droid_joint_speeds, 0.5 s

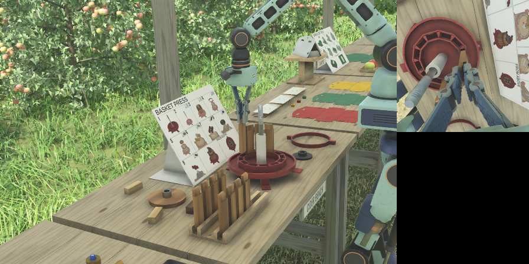R joints -29 34 5 95 -4 51 -55, 473 280 1008, 0 0 -100, 100 0 0, 7. Torso joints 425. Base. Camera -280 1793 1509, 50 -81 -31, -86 -51 -6

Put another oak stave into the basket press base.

[0.02, 0.06, 0.01, 0.00, 0.01, -0.05, -0.02, 1.00, 0.000, 0.000, 0.000, 0.000]
